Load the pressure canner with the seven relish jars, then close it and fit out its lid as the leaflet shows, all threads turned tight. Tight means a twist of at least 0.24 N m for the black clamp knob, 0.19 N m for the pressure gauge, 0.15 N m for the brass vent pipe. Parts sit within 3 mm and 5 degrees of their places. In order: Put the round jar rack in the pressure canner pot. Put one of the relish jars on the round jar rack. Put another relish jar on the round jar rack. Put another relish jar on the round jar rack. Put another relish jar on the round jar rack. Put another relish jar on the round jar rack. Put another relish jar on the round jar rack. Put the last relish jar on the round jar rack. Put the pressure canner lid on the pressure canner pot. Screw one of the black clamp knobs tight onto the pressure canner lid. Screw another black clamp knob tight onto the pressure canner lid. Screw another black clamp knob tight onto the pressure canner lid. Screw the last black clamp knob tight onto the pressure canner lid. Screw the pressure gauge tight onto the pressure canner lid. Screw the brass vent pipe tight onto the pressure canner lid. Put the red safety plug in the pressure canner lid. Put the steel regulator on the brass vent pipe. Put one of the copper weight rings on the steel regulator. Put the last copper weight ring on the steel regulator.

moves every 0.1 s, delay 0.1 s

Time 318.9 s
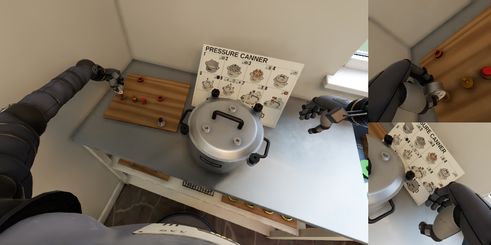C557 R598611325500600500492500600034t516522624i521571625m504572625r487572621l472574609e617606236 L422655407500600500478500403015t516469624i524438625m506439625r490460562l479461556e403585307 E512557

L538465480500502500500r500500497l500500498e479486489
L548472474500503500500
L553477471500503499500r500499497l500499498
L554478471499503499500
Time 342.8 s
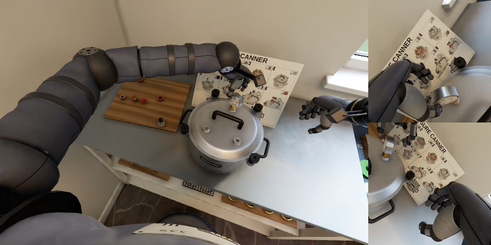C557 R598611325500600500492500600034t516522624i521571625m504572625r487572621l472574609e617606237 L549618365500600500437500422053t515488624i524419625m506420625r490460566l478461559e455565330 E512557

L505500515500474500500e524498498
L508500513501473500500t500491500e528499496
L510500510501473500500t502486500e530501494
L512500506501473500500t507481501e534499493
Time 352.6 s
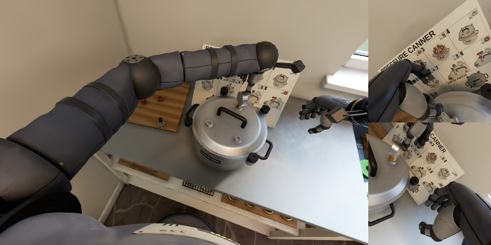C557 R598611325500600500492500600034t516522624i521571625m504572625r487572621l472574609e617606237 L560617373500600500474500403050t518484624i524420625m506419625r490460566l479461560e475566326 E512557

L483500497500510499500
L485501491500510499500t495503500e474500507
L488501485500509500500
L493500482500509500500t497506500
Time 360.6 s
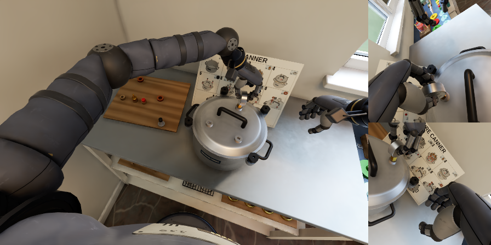C557 R598611325500600500492500600034t516522624i521571625m504572625r487572621l472574609e617606237 L556618358500600500400500505015t515468624i524439625m506438625r490460559l479460554e461563330 E512557

L499500501500471500500
L499500500500470500500r499499498l500499498
L499500500500470500500
L499500500499470500500
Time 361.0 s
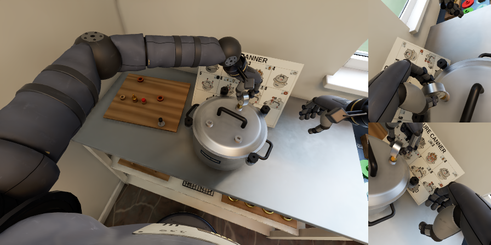C557 R598611325500600500492500600034t516522624i521571625m504572625r487572621l472574609e617606237 L556618358500600501407500463015t515468624i524439625m507438625r490459557l478459552e457557331 E512557

L499500500499470500500r500498499l500499500
L499500500500471500500
L500500500500474500500
L500500499500478500500
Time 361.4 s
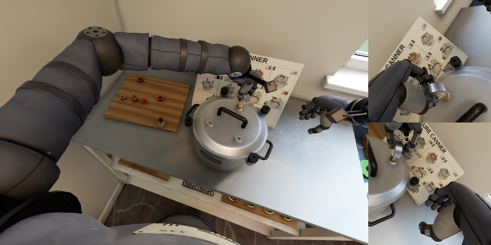C557 R598611325500600500492500600034t516522624i521571625m504572625r487572621l472574609e617606237 L556618359500600500430500428015t515468624i524439625m507438625r490457556l478458551e459555331 E512557

L500500500500484500500
L500499500
L499498500
L499497500
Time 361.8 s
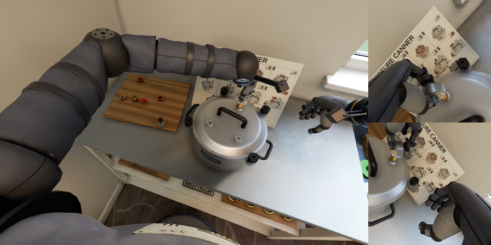C557 R598611325500600500492500600034t516522624i521571625m504572625r487572621l472574609e617606237 L556618359500600500445500417015t515468624i524439625m507438625r490457556l478458551e463555331 E512557

hold
L500498499
L500498499
hold
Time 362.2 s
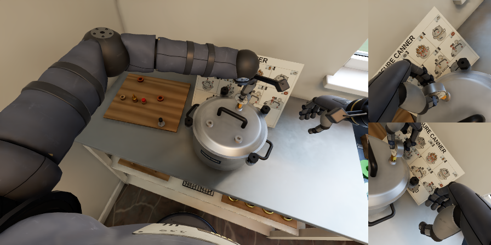C557 R598611325500600500492500600034t516522624i521571625m504572625r487572621l472574609e617606237 L556617358500600500444500417015t515468624i524439625m507438625r490457556l478458551e463555331 E512557

hold
hold
hold
hold
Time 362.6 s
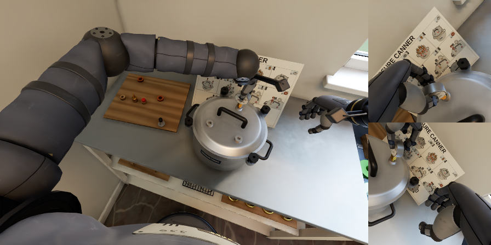C557 R598611325500600500492500600034t516522624i521571625m504572625r487572621l472574609e617606237 L556617358500600500444500417015t515468624i524439625m507438625r490457556l478458551e463555331 E512557

L501500500500497501500
L502500500501494502500
hold
L501501500e503498500
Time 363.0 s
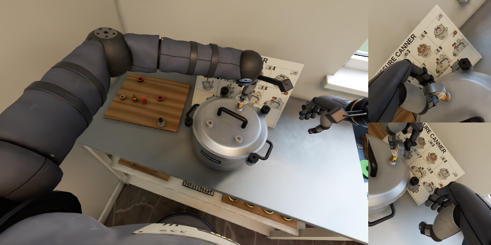C557 R598611325500600500492500600034t516522624i521571625m504572625r487572621l472574609e617606237 L557617358498600501449500414015t515468624i524439625m507438625r490457556l478458551e465555330 E512557

Re500500500 L499502500e501498500
L499502500e502498500
L499501500
L500502499
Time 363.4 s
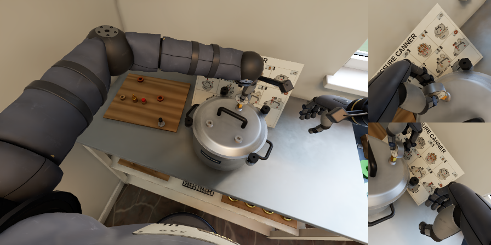C557 R598611325500600500492500600034t516522624i521571625m504572625r487572621l472574609e617606237 L557618359498600501449500414015t515468624i524439625m507438625r490457556l478458551e465554330 E512557

hold
hold
hold
L499501500499502500500
L499501500500506500500
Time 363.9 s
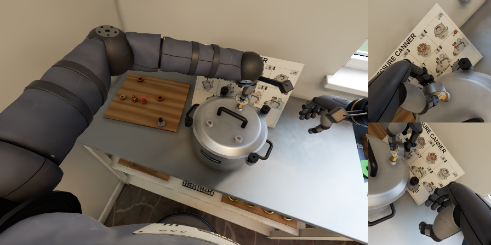C557 R598611325500600500492500600034t516522624i521571625m504572625r487572621l472574609e617606237 L557618359498600501449500414015t515468624i524439625m507438625r490457556l478458551e465554330 E512557

L499501500500513500500
L500501499500521500500
L499501500499530500500
L499501500500537500500
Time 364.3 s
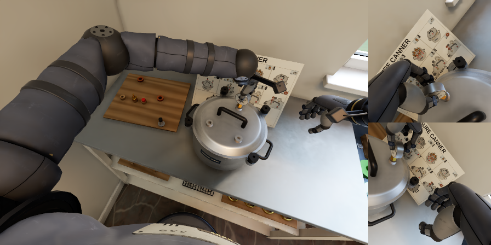C557 R598611325500600500492500600034t516522624i521571625m504572625r487572621l472574609e617606237 L557618359498600501434500425015t515468624i524439625m507438625r490457556l478458551e462554331 E512557

L499501500500534500500
L500501500500526499500
L500501500500515499500e498502500
hold
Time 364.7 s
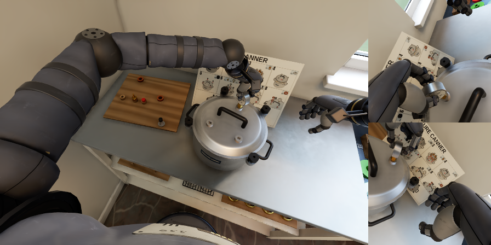C557 R598611325500600500492500600034t516522624i521571625m504572625r487572621l472574609e617606237 L557618359499600502406500465015t516469624i524438625m506439625r490457556l478458551e458556331 E512557

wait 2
Lt499487496i499507498m499506498
L500500500t500495499i500503499m500502499
Lt500501500i500499500m500499500
L501500500499500500500t500502500i500498500m500498500
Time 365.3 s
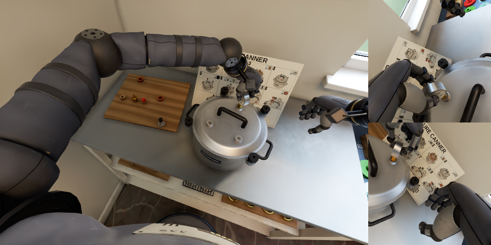C557 R598611325500600500492500600034t516522624i521571625m504572625r487572621l472574609e617606237 L557618359499600502406500467017t517470625i524438625m506438625r490457556l478458551e458556331 E512557

L502499500t500503500i500497500m500497500
L502498501t500504500i500496500m500496500
L502497501t500511500i500489500m500489500r500501502l500500502
L502497501t499516499i500485500m500485500r500502506l501502505
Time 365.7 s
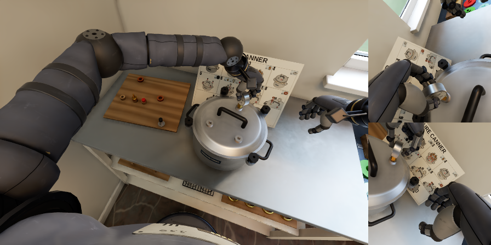C557 R598611325500600500492500600034t516522624i521571625m504572625r487572621l472574609e617606237 L557618359499600501406500467025t516474625i524434625m506434625r490457556l478458551e458556331 E512557

L502498501499500500500t499512500r500502504l501503505
L502498502t499505500m500493500r500503504l501502505
L500499508500497499500r500502504l500500503
L500500515500495499500l500500502
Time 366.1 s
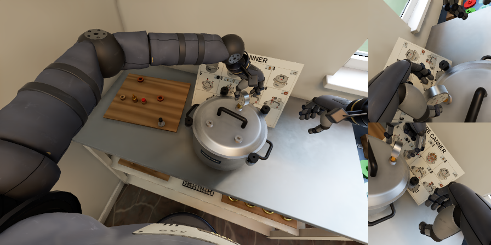C557 R598611325500600500492500600034t516522624i521571625m504572625r487572621l472574609e617606237 L558617360499600500406500467052t515487624i524420625m506420625r490460562l479461557e459556331 E512557

L502500518500494500500i499500500l500500502
L507500516500495500500r500499502
L512499513500494500500
L516500509500494500500
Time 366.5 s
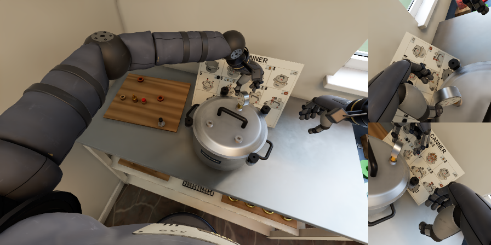C557 R598611325500600500492500600034t516522624i521571625m504572625r487572621l472574609e617606237 L560617367500600500409500459054t515489625i523420625m506420625r490460565l478461559e463557331 E512557

L517500504501494500500
L517500499501495500500t500496500
L515499493500494500500t501495500
L513499488500494500500t503495500
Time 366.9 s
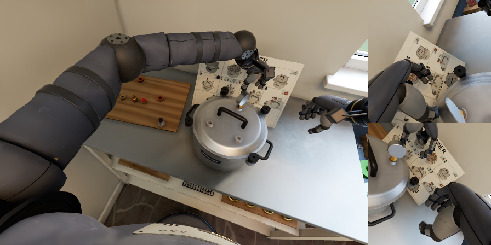C557 R598611325500600500492500600034t516522624i521571625m504572625r487572621l472574609e617606236 L567617367500600500413500450053t512488624i523420625m506420625r490460566l478461560e472557328 E512557

L508500484500494500500e503502499
L503501481500494500500t505499500e498502501
L496501481500494500500t506502500e492499503
L490501484501494500500t505504500e488496504
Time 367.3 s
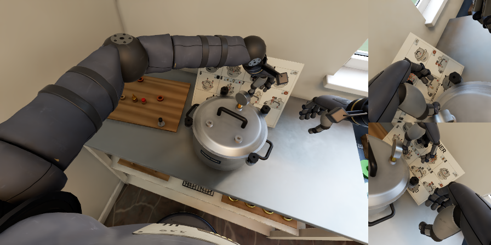C557 R598611325500600500492500600034t516522624i521571625m504572625r487572621l472574609e617606237 L569617362500600500417500444046t514481624i523420625m506420625r490460566l478461560e472556328 E512557

L484501489500494500500t503505500e483498504
L481501493500494500500t500506500e482498504
L480500499500494500500t498507500
L481500504500495500500t497506500
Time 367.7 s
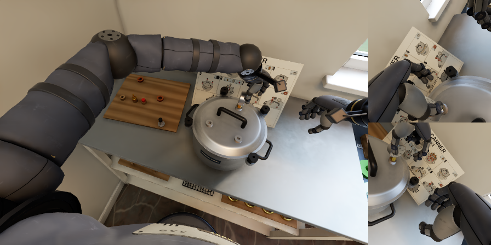C557 R598611325500600500492500600034t516522624i521571625m504572625r487572621l472574609e617606237 L562617358500600500423500436050t519485624i523420625m506420625r490460566l478461560e464556331 E512557

L483500510500495500500t496505500
L486500514500494500500t496504500
L490500517500494500500t495503500
L495500519500495500500t495500500
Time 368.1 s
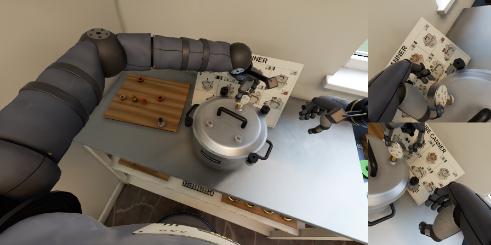C557 R598611325500600500492500600034t516522624i521571625m504572625r487572621l472574609e617606237 L557617362500600500428500430055t518490624i523420625m506420625r490460566l478461560e461556331 E512557

L502500519500495500500t495498500
L507500517500495500500t496496500
L512500513500494500500t498495500
L515500508500494500500t500494500
